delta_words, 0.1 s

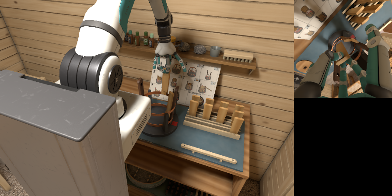R 100 516 915, 9 98 -17, -49 -10 -86, 7, tips 0 -11 146, 89 -29 145, 6 10 145, -7 10 146, -89 -29 145. Base. Camera 819, -1 61 79, 100 1 0

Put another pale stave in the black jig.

R right 1 down 32 near 2 cw 1 open 9t500530477i500500500m491477483r510473480l500500500 B500500500
